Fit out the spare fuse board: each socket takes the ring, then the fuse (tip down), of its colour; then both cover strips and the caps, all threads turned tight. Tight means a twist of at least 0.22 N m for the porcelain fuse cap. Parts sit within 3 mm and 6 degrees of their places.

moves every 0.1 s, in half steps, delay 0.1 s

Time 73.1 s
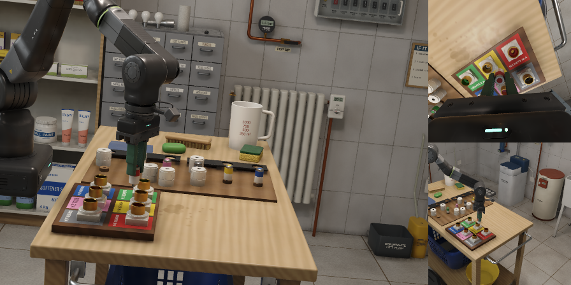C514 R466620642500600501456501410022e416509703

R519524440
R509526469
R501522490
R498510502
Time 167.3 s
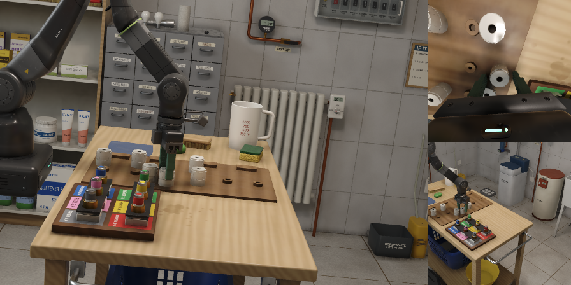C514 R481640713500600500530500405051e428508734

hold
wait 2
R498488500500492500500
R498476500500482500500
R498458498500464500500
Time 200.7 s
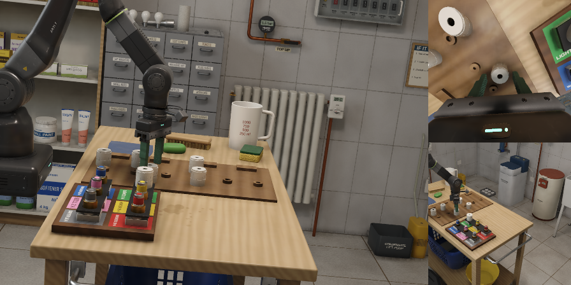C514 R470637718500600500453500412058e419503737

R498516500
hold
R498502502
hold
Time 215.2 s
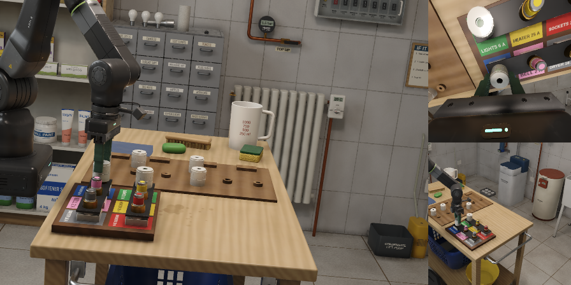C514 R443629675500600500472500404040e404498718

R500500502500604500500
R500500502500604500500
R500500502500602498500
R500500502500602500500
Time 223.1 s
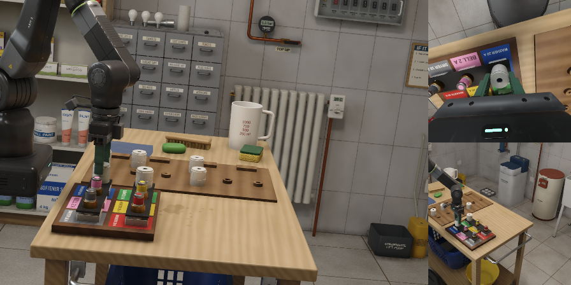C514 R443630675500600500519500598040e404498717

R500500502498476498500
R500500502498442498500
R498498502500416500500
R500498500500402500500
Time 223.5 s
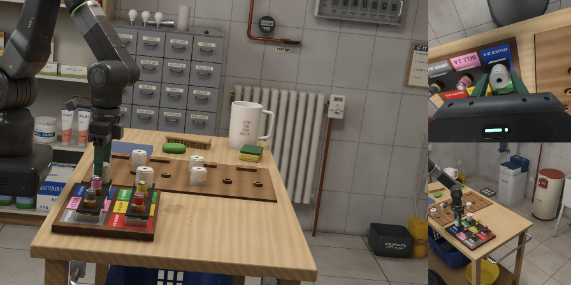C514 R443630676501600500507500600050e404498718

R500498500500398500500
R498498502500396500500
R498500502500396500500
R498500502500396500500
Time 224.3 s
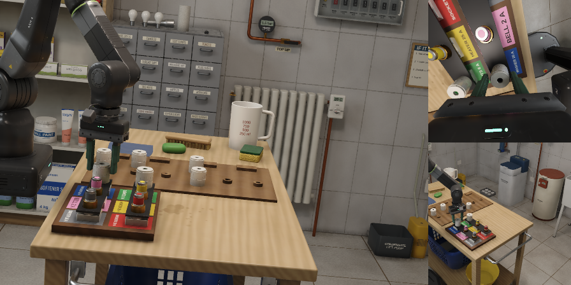C514 R443630675500600500401500513050e404498717

R500500500500396500500
R500500500500396500500
R498498502500396500500
R498498502500396500500
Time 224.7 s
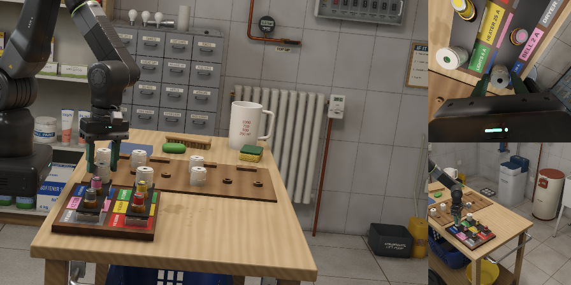C514 R443630675500600500419500441050e404498717

R498498502500396500500
R500500502500396500500
R500500502498396500500
R500500502498396500500
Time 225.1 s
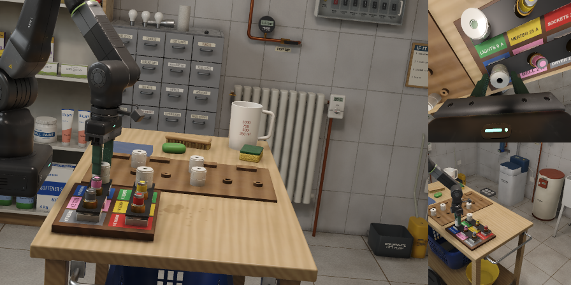C514 R443630675500600500483500402050e404498717

R498498502500396500500
R498498500500398500500
R498498500500398500500
R500498502500398500500
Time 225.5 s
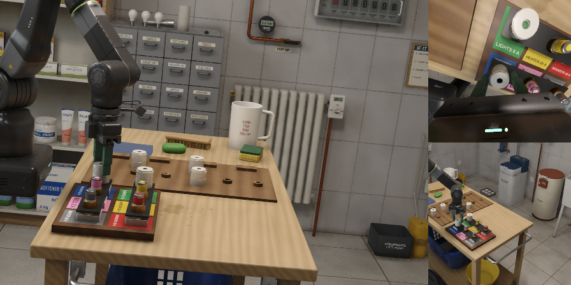C514 R443630675500600500555500417050e404498717

R500500502500408500500
R498500502500426500480
R498500502500458500500
R498498502500488500500
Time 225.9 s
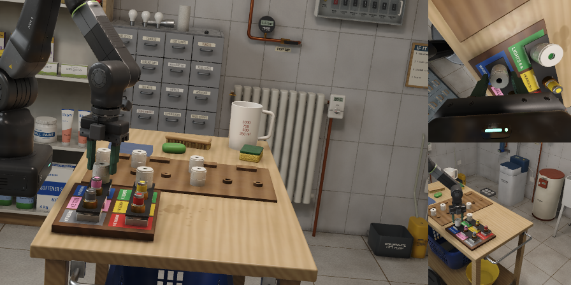C514 R443630675500600500595500469050e405499717

hold
hold
hold
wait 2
R500498502498530498500
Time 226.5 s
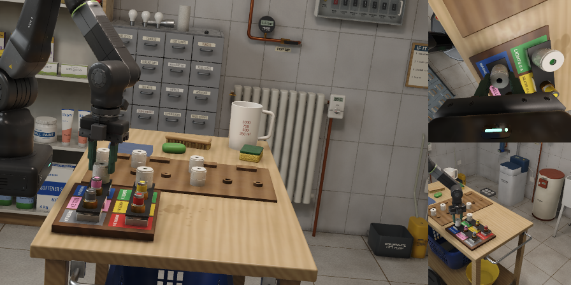C514 R443630675500600500596500474040e404498717

R500500502498562500500
R500500502500584500500
R500500502500596500500
R500500502500602500500
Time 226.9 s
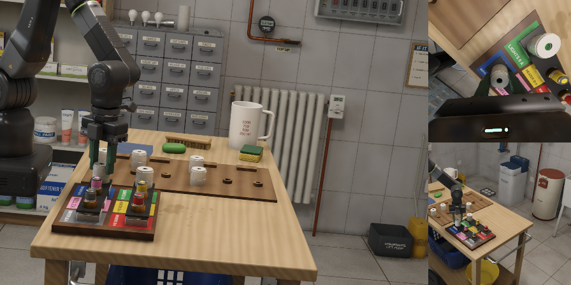C514 R443630675500600500580500440040e405498717

R500500502500604500500
R500500502500604500500
R500500502500604500500
R500500502500604500500
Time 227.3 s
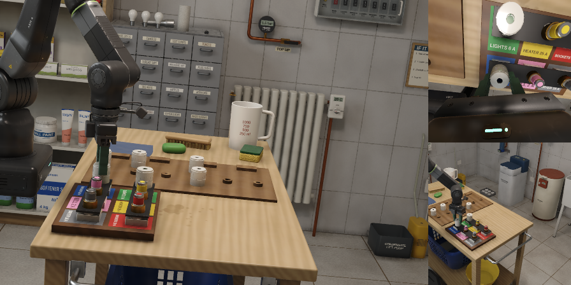C514 R443630675500600500516500401040e405499717

R500500502500604500500
R500500502500604500500
R500500502500604500500
R500500502500604500500
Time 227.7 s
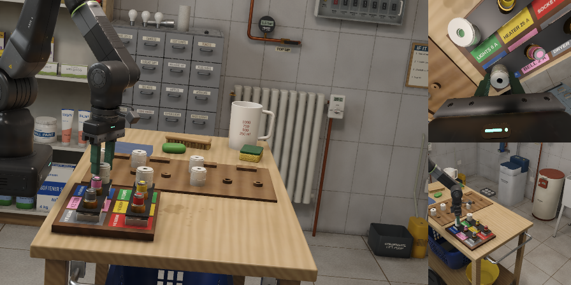C514 R443631675500600500443500418040e405499717

R500500502500604500500
R500500502500604500500
R500500502500604500500
R500500502500604500500
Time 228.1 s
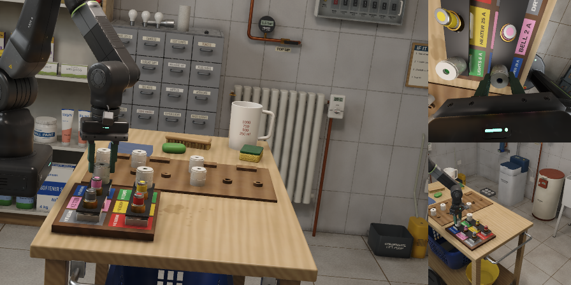C514 R443631675500600500402500480040e405499717

R500500502500604500500
R500500502500602500500
R500500502500600500500
R500498502500592500500
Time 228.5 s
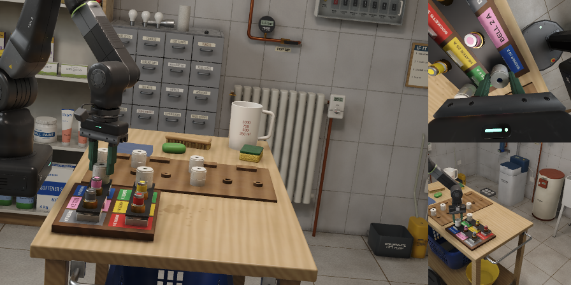C514 R443631675500600500415500553040e405499717

R500498502500580500500
R500498502500560500500
R498498502500542498500
R498498502500526500500
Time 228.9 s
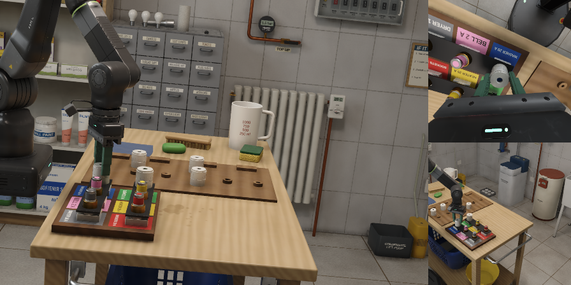C514 R443631676500600500456500590041e405499717

R498498502500516500500
R498498502500514500500
R498498502500514500500
hold
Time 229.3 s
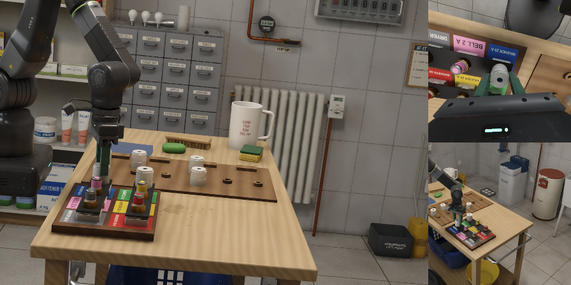C514 R443631675500600500469500595041e405499717

hold
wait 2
R498500502500504500500
R498500502500508500500
R498500502500514500500
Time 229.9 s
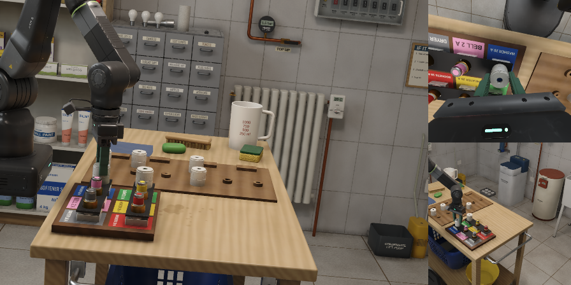C514 R443631675500600500472500596041e405499717

R500500502500514500500
R500498502500512500500
R500498502500508500500
hold
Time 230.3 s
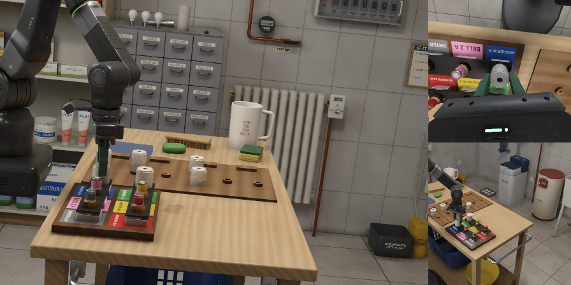C514 R443631675500600500480500598041e405499717

hold
R498498502500534500500
R498498502500562500500
R498500502500558500500
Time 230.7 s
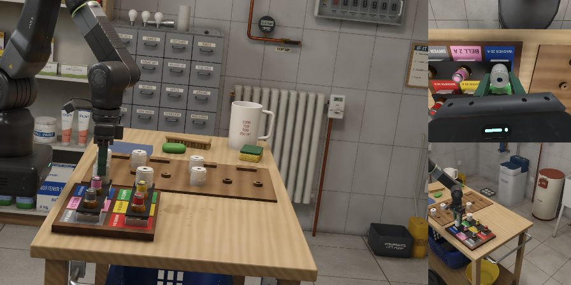C514 R443631675500600500496500600041e405499717

R498500502500542500500
R498500502500528500500
R500500502500516500500
R500498502500512500500
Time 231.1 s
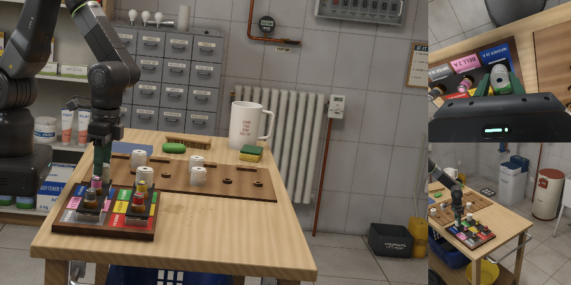C514 R443631675500600500521500598042e405499717

R498498502500512500500
hold
hold
R498498502500506500510
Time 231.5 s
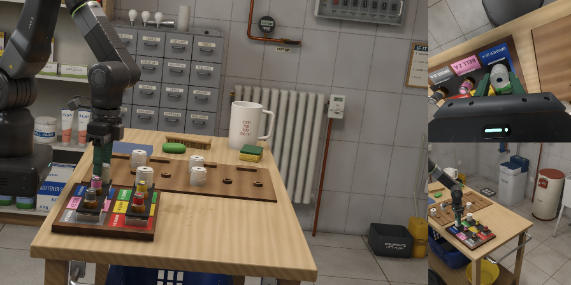C514 R443631675500600500525500597041e405499717

R498498502500502500509
R500498502500474498500
R500498502500440498500
R500500502500412500500
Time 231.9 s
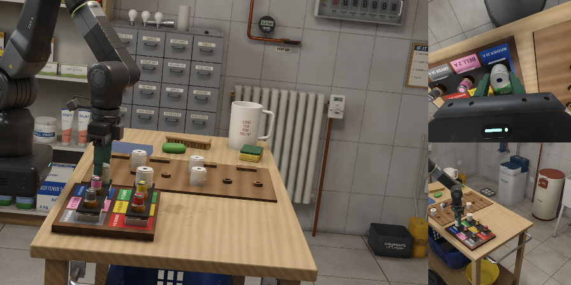C514 R443631675501600500514500599047e405499717

R498500502500396500500
R498498500500390500500
R498498500500390500500
R500498502500390500500
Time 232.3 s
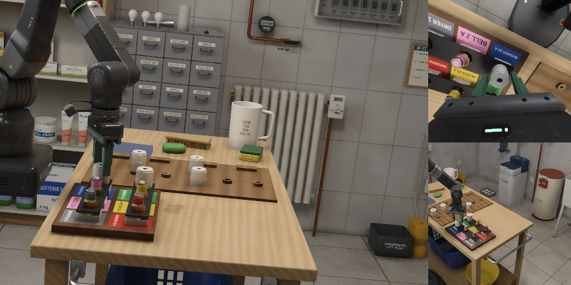C514 R443631675500600500442500582050e405499717

R500500502500390500500
R500500502500390500500
R498500502500392500500
R498498502500404500500
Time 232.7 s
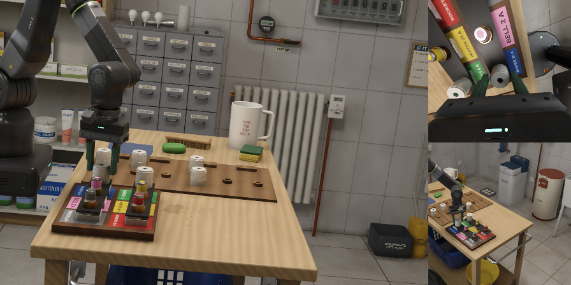C514 R443631675500600500401500514050e405499717

R498498502500422500460
R500498502500456498460
R500500502500486498460
R498500500498500500500
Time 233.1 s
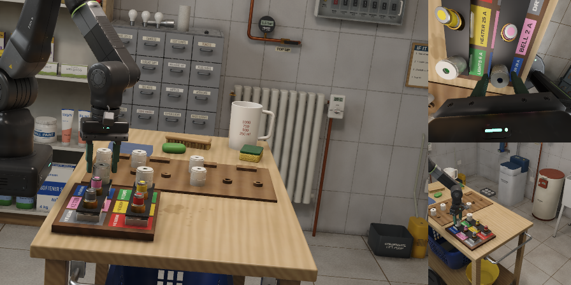C514 R443631676501600501405501469047e405499717

R500500500498502500460
R500500500500502500490
R500500502500502500490
R500500502500502500490
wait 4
R500500500500506500500
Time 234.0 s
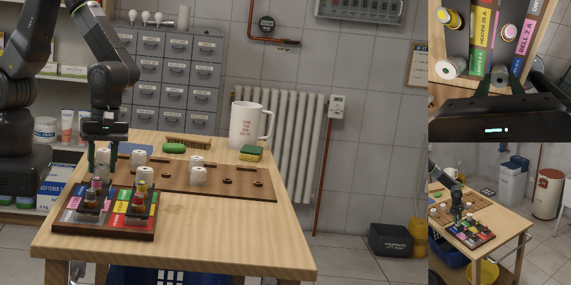C514 R443631675500600500405500469041e405499717

R500500500500512500500
R500500502500516500500
R500498502500514500500
hold
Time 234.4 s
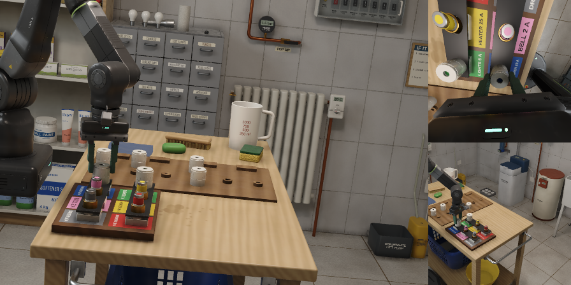C514 R443631675500600500403500476041e405499717

hold
R500498502500504500517
hold
hold
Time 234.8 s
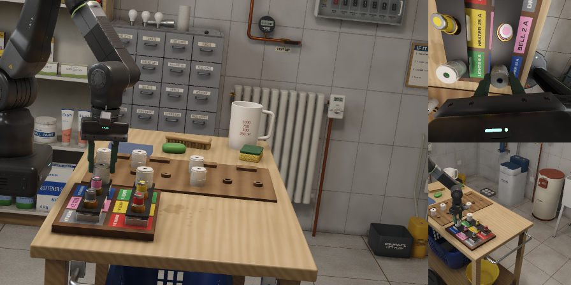C514 R443631675500600500403500478041e405499717

hold
hold
hold
R498500502
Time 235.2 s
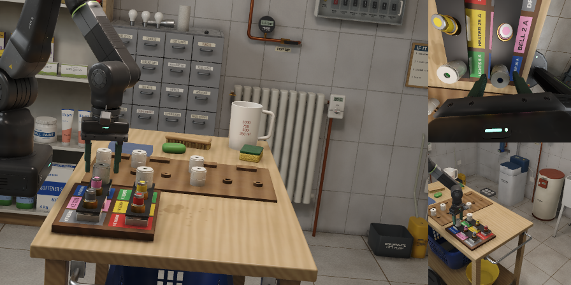C514 R443631675500600500402500478058e405499717

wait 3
R498484502
R502468504500498500500
R520452518500488500500
R541448533500474500500
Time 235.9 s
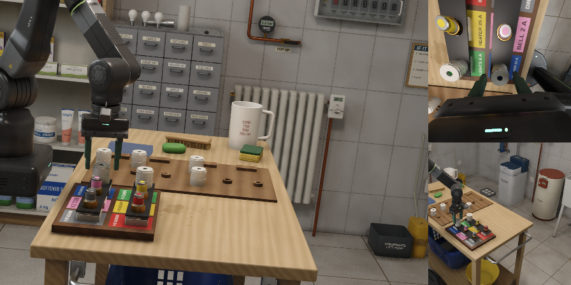C514 R443628676500600500402500478058e403497719

R558460544500458500500
R565478551500444500500
R572488556500434500500
R576492560500430498500
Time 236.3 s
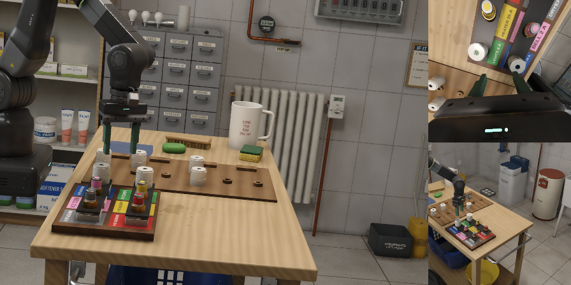C514 R454619684500600500413500451058e402496725

R580496565500430498500
R585498567500432500500
R589500568500432500500
R587504568502432500500
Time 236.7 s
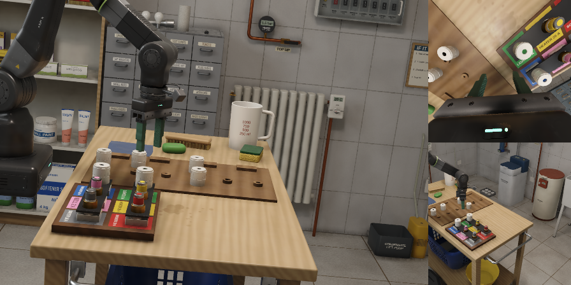C514 R472618697500600499448500414058e410499729

R582506563502432498500
R576510558500430498500
R570518556500432498500
R563526551500436500500
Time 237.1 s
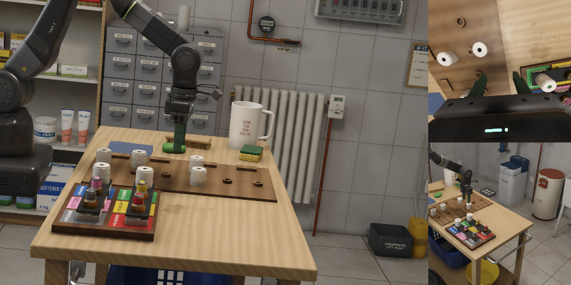C514 R490620711500600500497500400058e421504734

R552536542500446500500
R539544532500458498500
R522540518500472498500
R509528509500482498500
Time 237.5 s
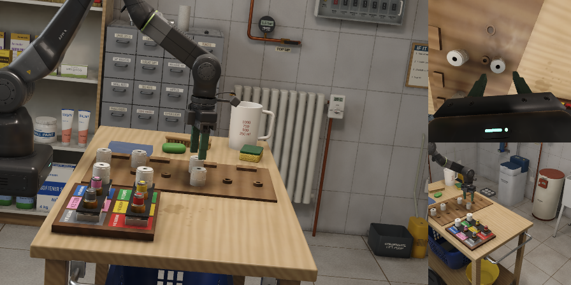C514 R502628720500600500537500407058e432511738

R500512502
hold
hold
R498498500500500500500
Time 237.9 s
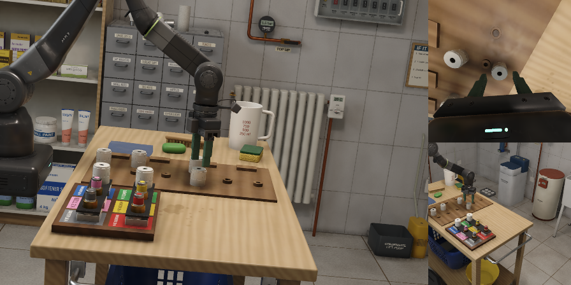C514 R503632721500600500544500410058e434513739

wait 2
R498512500
R496526500
R496534500
R498532500
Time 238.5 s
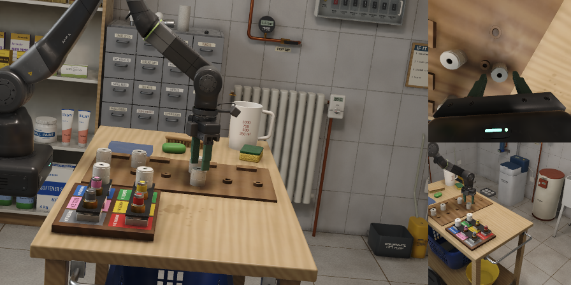C514 R503635721500600500545500410058e436514739

R498526500
R498518500
hold
hold
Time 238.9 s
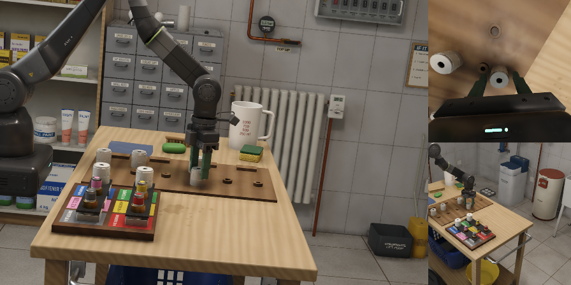C514 R503640721500600500545500410058e439516739

R498498500500500500472
hold
hold
hold
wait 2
